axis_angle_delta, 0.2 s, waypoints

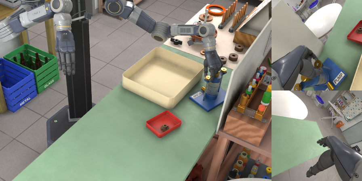R 573 -55 395, 0 0 -100, 100 0 0, 96, tips 15 -12 123, 21 106 124, 4 106 125, -13 107 122, -28 104 102. L 477 628 173, 0 -1 -100, -99 -16 0, 15, tips 15 -26 125, 14 -69 126, 7 -45 63, -10 -41 57, -22 -42 51. Base. Camera 1816 -82 1268, -75 19 -64, 21 98 5

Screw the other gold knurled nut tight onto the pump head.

right position: 0.0 0.0 0.0; thumb: 0.0 0.0 0.0
left position: 0.0 0.0 0.1; rotation: 0.05 0.91 0.42 0.2; gripper: 2.0; thumb: 0.1 0.4 0.0; index: 0.0 -0.4 0.0; middle: 0.0 0.0 0.0; ring: 0.0 0.0 0.1; little: 0.1 0.1 0.0
base: 0.0 0.0 0.0
